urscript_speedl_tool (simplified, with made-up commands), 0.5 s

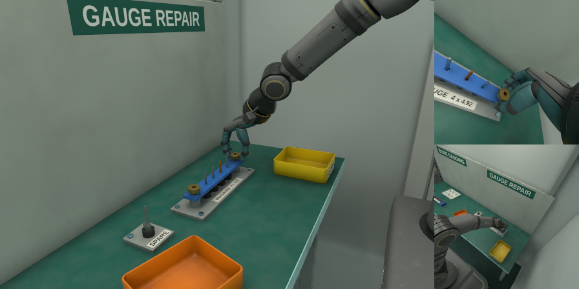R 38 289 704, 0 100 -1, -69 1 72, 30, tips 13 18 104, 20 61 105, 5 60 106. Base. Camera 1142, -1 35 94, 100 3 0

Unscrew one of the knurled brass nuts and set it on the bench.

speedl(in_tool([-0.001, 0.003, -0.002, -0.02, 0.00, 1.85]), a=5)
rq_move(161)
set_thumb([0.000, 0.000, 0.000])
set_index([0.000, 0.000, 0.000])
set_middle([0.000, 0.000, 0.000])
set_base([0.000, 0.000, 0.000])
